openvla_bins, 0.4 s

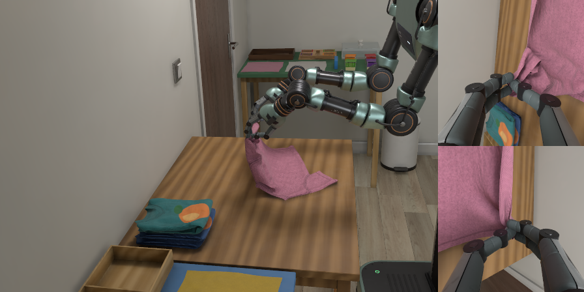R 153 -108 2010, -66 74 10, -75 -64 -18, 0, tips 0 -1 142, 12 2 143, -12 12 147. L 110 -41 1707, -58 51 63, 75 64 18, 0, tips 0 7 146, 12 -3 147, -12 -5 146. Base. Camera 861, -7 -92 -39

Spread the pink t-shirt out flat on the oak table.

128 128 128 128 128 128 0 128 128 128 128 128 128 128 128 128 128 128 128 128 128 128 1 128 128 128 128 128 128 128 128 128 126 128 128
